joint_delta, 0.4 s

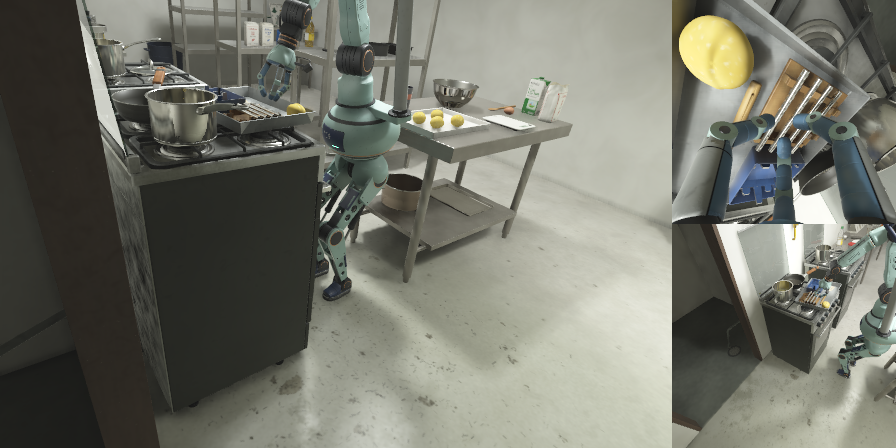R joints -21 1 124 -17 27 27, 415 138 1008, 36 5 -93, 92 11 36, 25, tips 0 -20 147, 18 10 146, -18 11 146. Torso joints 247. Base. Camera 1078 1317 1314, -56 -67 -49, -80 60 10

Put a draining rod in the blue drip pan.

R523542503492446493499t500500500i500500500m500500500
